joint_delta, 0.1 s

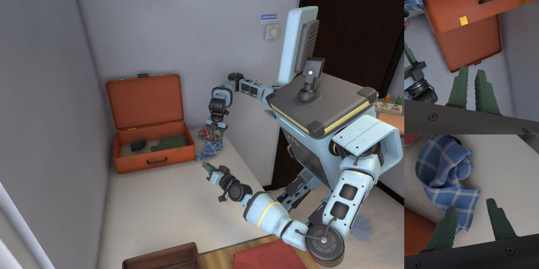R joints 133 73 -106 130 88 -85 9, 395 -330 103, 3 -3 -100, -74 68 -4, 42. L joints 86 35 -77 106 -155 -1 -173, 530 -52 151, 37 -93 1, 81 32 49, 12. Torso joints 369. Base. Camera 734 720 773, -21 -84 -50, -97 26 -3

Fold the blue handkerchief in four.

R477485495506495524466500 B500500500
